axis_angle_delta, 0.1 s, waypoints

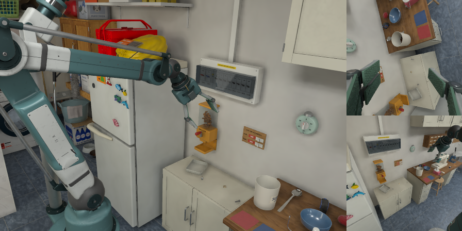R 633 -56 1364, 54 -23 -81, -77 26 -59, 116. Camera -298 -848 1845, 63 69 -37, 75 -67 3

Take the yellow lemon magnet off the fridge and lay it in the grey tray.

position: 1.4 3.4 -4.0; rotation: -0.63 -0.15 0.76 8.9; gripper: 10.7
